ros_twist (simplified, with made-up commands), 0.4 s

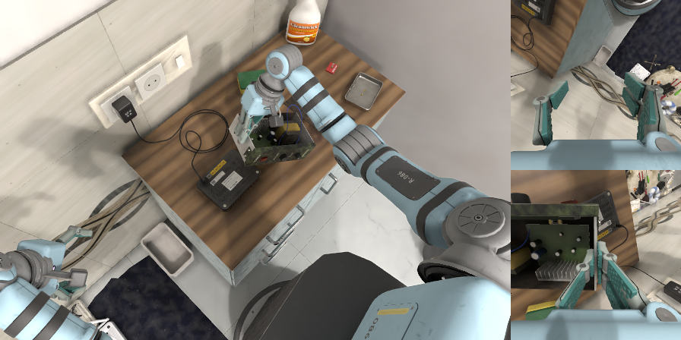R 504 -303 168, 14 40 -91, 49 77 41, 3. L 559 152 254, 9 -26 -96, -43 86 -27, 90. Camera 247 53 952, 20 -34 -92, -80 -59 4

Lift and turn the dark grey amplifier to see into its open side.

right_twist: {linear: {x: 0.003, y: -0.001, z: 0.022}, angular: {x: 0.00, y: 0.00, z: 0.00}}
right_gripper: {position: 0.000}
left_twist: {linear: {x: 0.000, y: 0.000, z: 0.000}, angular: {x: 0.00, y: 0.00, z: 0.00}}
left_gripper: {position: 0.090}
